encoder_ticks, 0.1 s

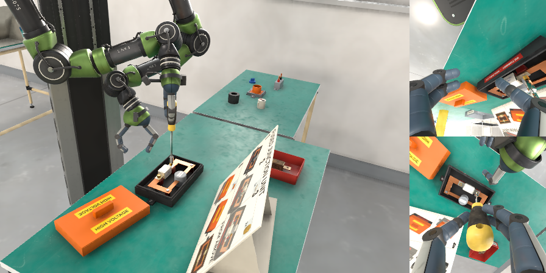R joints -70 13 97 -41 -105 -102, 298 190 231, -1 2 -100, -94 34 2, 22, tips 0 -20 144, 12 16 146, -12 20 146. L joints -78 -33 110 -40 -100 -27, 226 96 79, 37 -17 -91, 42 91 0, 59, tips 0 39 137, 12 -38 138, -12 -37 138. Torso joints 838. Base. Camera 1154 -188 685, -75 44 -49, 48 87 6
1248,2196,3155,1585,849,884,22,0,-20,144,12,16,146,-12,20,146,1160,1678,3303,1592,910,1742,59,0,39,137,12,-38,138,-12,-37,138,838,0,0,2048

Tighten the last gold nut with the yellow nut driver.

1273,2135,3238,1710,1066,545,7,0,6,132,12,-6,136,-12,-4,136,1160,1679,3302,1593,910,1742,59,0,39,137,12,-38,138,-12,-38,138,838,0,0,2048
